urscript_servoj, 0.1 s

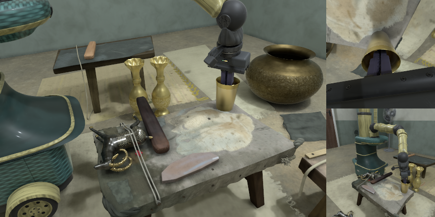R joints 8 86 -46 60 -108 -55 86, 648 -270 79, 15 8 -99, -50 87 0, 4. Torso joints 328. Camera 197 -774 419, 34 77 -54, 90 -43 -3
servoj([0.1413, 1.4992, -0.8011, 1.0482, -1.8816, -0.9686, 1.5046])
rq_move(245)
set_torso([0.328])

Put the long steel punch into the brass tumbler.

servoj([0.1459, 1.5183, -0.7978, 1.0321, -1.8763, -0.9611, 1.5074])
rq_move(210)
